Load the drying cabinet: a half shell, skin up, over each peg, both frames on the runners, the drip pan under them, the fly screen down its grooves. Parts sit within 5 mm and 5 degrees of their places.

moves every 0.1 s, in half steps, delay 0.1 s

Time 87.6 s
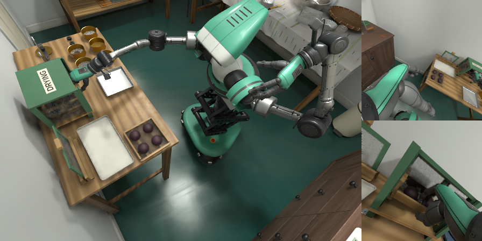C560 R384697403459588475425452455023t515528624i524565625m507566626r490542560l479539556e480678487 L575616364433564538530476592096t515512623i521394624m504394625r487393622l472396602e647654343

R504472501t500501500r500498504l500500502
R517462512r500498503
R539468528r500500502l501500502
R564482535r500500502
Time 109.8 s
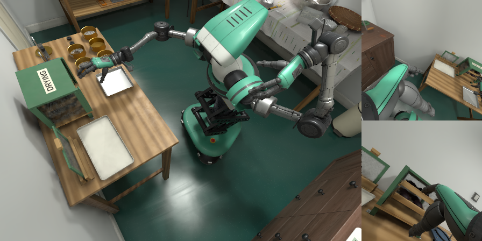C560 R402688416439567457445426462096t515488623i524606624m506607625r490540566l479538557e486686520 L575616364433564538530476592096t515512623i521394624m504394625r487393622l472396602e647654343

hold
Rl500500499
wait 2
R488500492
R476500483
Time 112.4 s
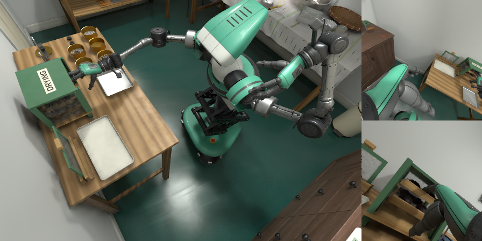C560 R391691408439567457445426462096t515488623i524610623m506607625r490540566l479538554e482687507 L575616364433564538530476592096t515512623i521394624m504394625r487393622l472396602e647654343

R527500520
R528502518
R528502518
R526500517
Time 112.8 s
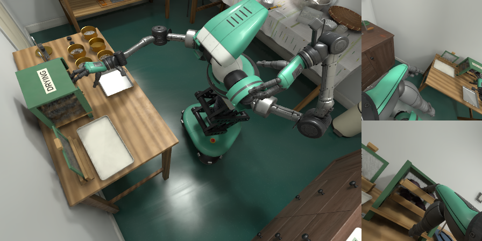C560 R395691411439567457445426462096t515488623i524609623m506607625r490540566l479538554e484688513 L576616364433564538530476592096t515512623i521394624m504394625r487393622l472396602e647654343

R524498517
R516500510
hold
hold
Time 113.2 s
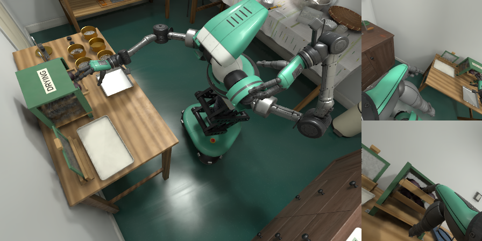C560 R399691414439567457445426462096t515488623i524608623m506607625r490540566l479538554e485688517 L576616364433564538530476592096t515512623i521394624m504394625r487393622l472396602e647654343

hold
hold
R498488499
R498478499
R509472505503500497500
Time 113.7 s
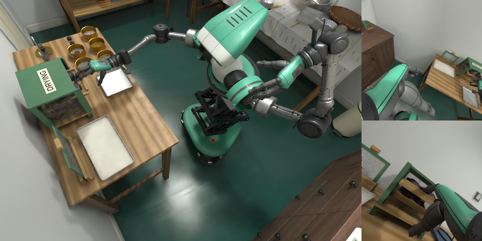C560 R399690414439567457445426462096t515488623i524607624m506607625r490540566l479538554e485687517 L575616364433564538530476592096t515512623i521394624m504394625r487393622l472396602e647654343

R523476514504500493500
R534480524507500492500
R540486531508500490500
R545490530508500488500
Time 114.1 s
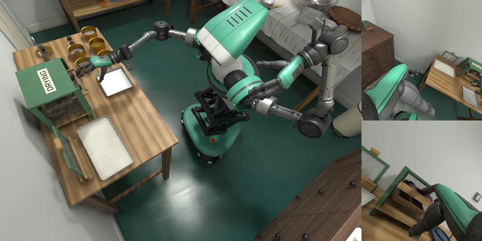C560 R405686418443572460441430459096t515488623i524606624m506607625r490540566l479538554e486683522 L576616364433564538530476592096t515512623i521394624m504394625r487393622l472396602e647654343

R543490527508498488500
R530494519505498491500
hold
R502500501501500498500
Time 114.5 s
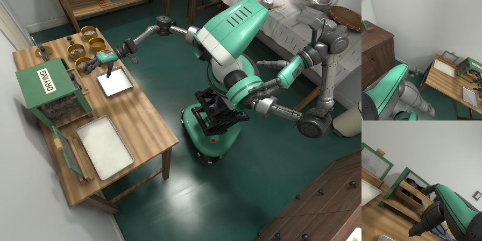C560 R411685422447576463437435456096t515488623i524606624m506607625r490540566l479538554e488681526 L576616364433564538530477592096t515512623i521394624m504394625r487393622l472396602e647654343

R498500499
hold
R500498500t500511501i500491501m500493500l500501505
R498496499501500498500t500517501i500485501m500488500
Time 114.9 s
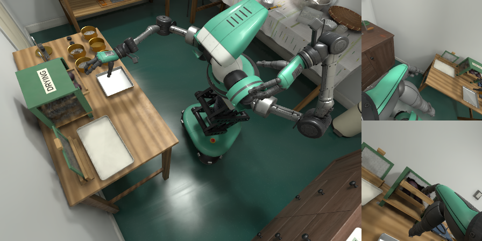C560 R411685422448577463437436456096t515490623i524604625m506605625r490540566l479538555e488680526 L575616364433564538530476592096t515512623i521394624m504394625r487393622l472396602e647654343

R497494497t500516501i500486500m500487500
R494492498503500499500t500514500i500488500m500487500
R497494497503500497500t500514500i500487500m500487500e496486494
R497494497t500513500i500487500m500488500
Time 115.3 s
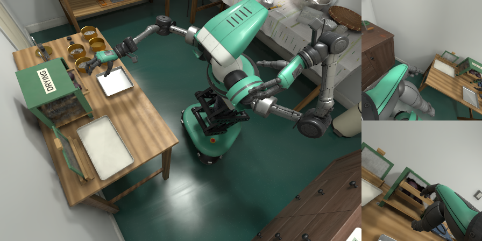C560 R410684422448578463436437456067t515508624i524588625m506591625r490540566l479539559e488679525 L575616364433564538530476592096t515512623i521394624m504394625r487393622l472396602e647654343

R495492496501500496500t500512500i500488500m500488500
R494490498501500496500t500510500i500488500m500488500
R494490498501500496500t500508500i500489500m500488500
R495492496503500497500t500508500i500489500m500489500
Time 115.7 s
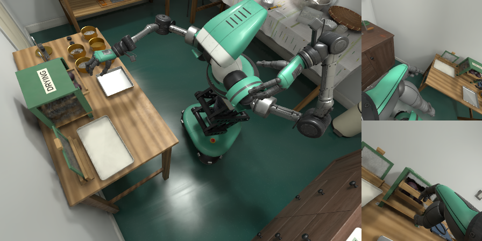C560 R409683421451579465435439455037t515522624i524572625m506575625r490540566l479539559e487677524 L575616364433564538530476592096t515512623i521394624m504394625r487393622l472396602e647654343

R493490496503500497500t500507500i500495500m500490500
R493490496504500495500t500502500i500496500m500496500
R493490496t500503500m500496500
R493490496504500495500i500498500m500499500
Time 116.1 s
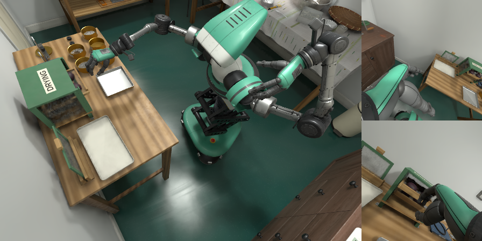C560 R408681420453582467433442453021t515528624i524564625m506565625r490540566l479539559e486676521 L575616364433564538530476592096t515512623i521394624m504394625r487393622l472396602e647654343

R493490496t501509498i499495499m500496499r500501498l500501499
R493488496504500495500t500501500i500499500m500499500r499500500l500501500
R493490496504500495500i500501500l500500501
R493488496m500501501r500500501
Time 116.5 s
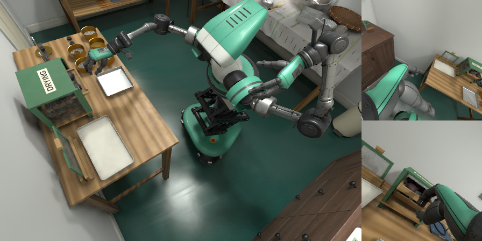C560 R406679419456584468431445452014t515533624i523561625m506562625r490540566l479539559e485674518 L575616364433564538530477592096t515512623i521394624m504394625r487393622l472396602e647654343

R493490496501498496500
R495490496501500496500
R494492498504500495500
R495492496
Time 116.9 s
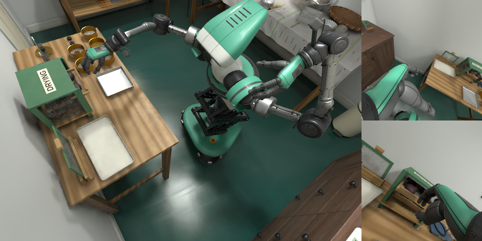C560 R405677418458586470430449451018t515530624i524563625m506563626r490540566l479539560e484672516 L575616364433564538530477592096t515512623i521394624m504394625r487393622l472396602e647654343

R495492496503500497500
R495492496501500496500
R494492498501500496500
R494494498
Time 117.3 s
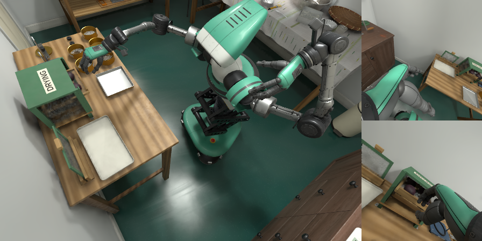C560 R404676418461587471429451450018t515530624i524563625m506563626r490540566l479539560e484671513 L575616364433564538530476592096t515512623i521394624m504394625r487393622l472396602e647654343

R496494499503500499500
R497494497503500497500
R499494497
hold
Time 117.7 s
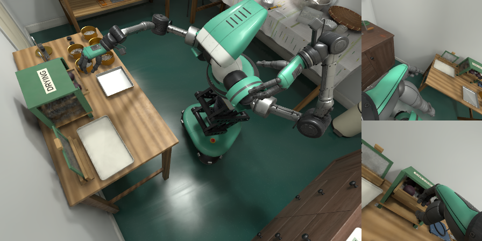C560 R403675417462588473428453449018t515530624i524563625m506563626r490540566l479539560e483670511 L575616364433564538530477592096t515512623i521394624m504394625r487393622l472396602e647654343

hold
hold
R487500494
R474500483
R465502478
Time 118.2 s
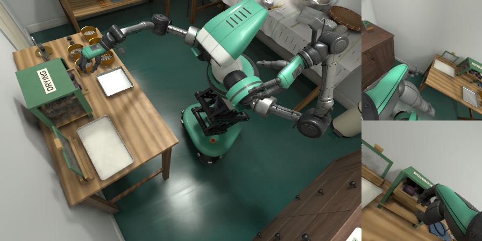C560 R402675417462588473428453449018t515530624i524563625m506563626r490540566l479539560e482670509 L576615364433564538530477592096t515512623i521394624m504394625r487393622l472396602e647654343

R465502478
R467502478
R469504479
R477512486
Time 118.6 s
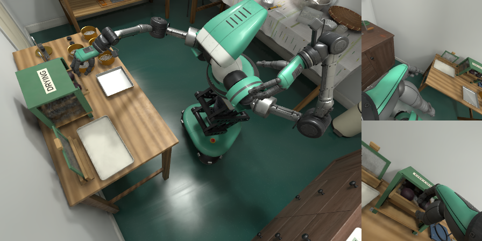C560 R395676412462589473428453449018t515530624i524563625m506563626r490540566l479539560e481669500 L575616364433564538530477592096t515512623i521394624m504394625r487393622l472396602e647654343

R487520494
R496526499
R500524500
R502516501
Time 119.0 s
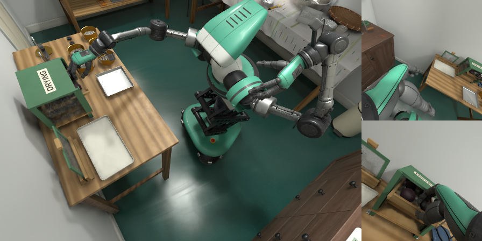C560 R393680410462588473428453449018t515530624i524563625m506563626r490540566l479539560e481671499 L575616364433564538530477592096t515512623i521394624m504394625r487393622l472396602e647654343

hold
hold
hold
Rt500505500i500496500m500495500
hold
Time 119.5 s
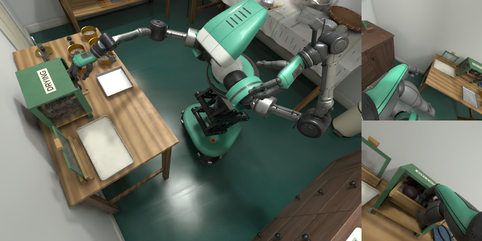C560 R393681410462588473428453449016t515531624i524562625m506562626r490540566l479539560e481672500 L575616364433564538530476592096t515512623i521394624m504394625r487393622l472396602e647654343

Rt500505500i500496500m500494500
Rt500499500i500495500m500494500
Rm500494500
Ri500495500m500500499
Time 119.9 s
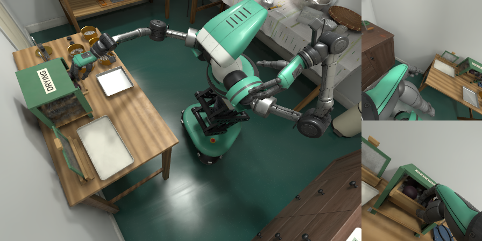C560 R393681410462588473428453449009t515533624i524557625m506556626r490540566l479539560e481672500 L575616364433564538530476592096t515512623i521394624m504394625r487393622l472396602e647654343

Ri500495500
Ri500495500
Rt501506499i499498499m500495499l500500499
Rt502515495i498495497m500491497r500500497l501500498
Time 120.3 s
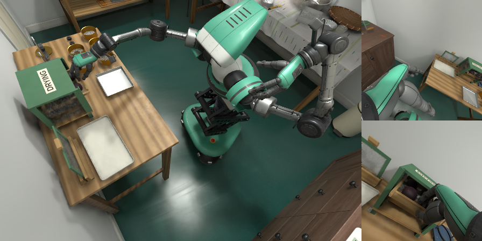C560 R393681410462588473428453449009t515532625i524554626m506557625r490540566l478539560e481672500 L575616364433564538530476592096t515512623i521394624m504394625r487393622l472396602e647654343

Rt503522492i497492495m499488495l501500497
Rt502522492i498491496r500500497
Rt502520493i498490496m499489495r500500497l501500497
Rr500500497
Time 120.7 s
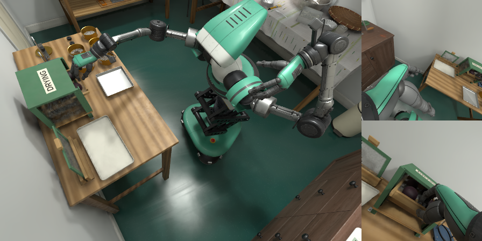C560 R393681410462588473428453449004t515535624i524554625m506555625r490540563l479539557e481672500 L575616364433564538530476592096t515512623i521394624m504394625r487393622l472396602e647654343

Rr500500497l501501498
Rr500500497l500500498
hold
Rr500501497l500500498
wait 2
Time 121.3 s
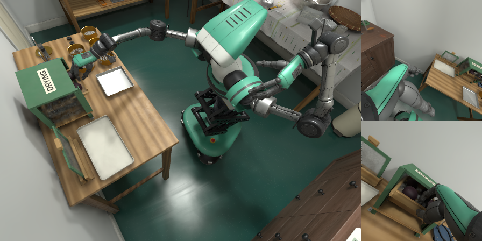C560 R393681410462588473428453449004t515535624i524554625m507554625r490541558l479539552e481672500 L575616364433564538530476592096t515512623i521394624m504394625r487393622l472396602e647654343

Rm498489494r499501498l500501499
R500496500
hold
hold
R502498501i498491496r500502499l500501499
Rl501499502
hold
hold
Rl501499501
Rl501499501
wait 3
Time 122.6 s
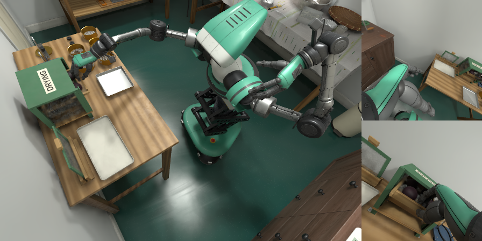C560 R393681410462588473428453449004t515535624i524554625m506554625r490543556l479538554e481672500 L575616364433564538530476592096t515512623i521394624m504394625r487393622l472396602e647654343

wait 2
R506490502
R511484504499502502500
R528484516
R545492528
R555496538
